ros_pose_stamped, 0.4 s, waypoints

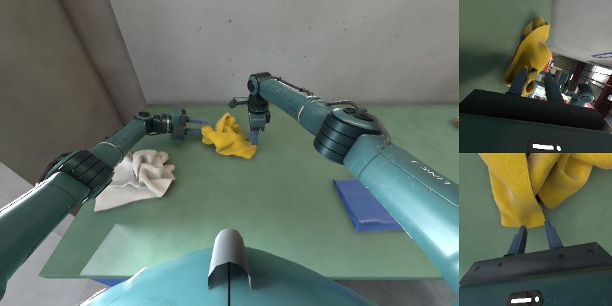R 632 -93 845, 0 0 -100, 100 -2 0, 36. L 675 99 866, 28 -92 -28, 8 -26 96, 37. Base. Head 0 45. Camera 110 0 1286, 71 0 -71, 0 -100 0
right_pose: {position: {x: 0.6318, y: -0.0929, z: 0.8447}, orientation: {x: -0.713, y: -0.701, z: 0.002, w: 0.001}}
right_gripper: {position: 0.0362}
left_pose: {position: {x: 0.6747, y: 0.0993, z: 0.8657}, orientation: {x: 0.790, y: 0.117, z: 0.087, w: 0.596}}
left_gripper: {position: 0.0370}
base: {forward: 0.0000, left: 0.0000, turn_left: 0.000}
head: {pan: -0.001, tilt: 0.787}

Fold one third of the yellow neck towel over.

right_pose: {position: {x: 0.6323, y: -0.0934, z: 0.8452}, orientation: {x: -0.710, y: -0.704, z: 0.002, w: 0.001}}
right_gripper: {position: 0.0371}
left_pose: {position: {x: 0.6735, y: 0.1029, z: 0.8658}, orientation: {x: 0.792, y: 0.115, z: 0.088, w: 0.593}}
left_gripper: {position: 0.0364}
head: {pan: -0.001, tilt: 0.786}
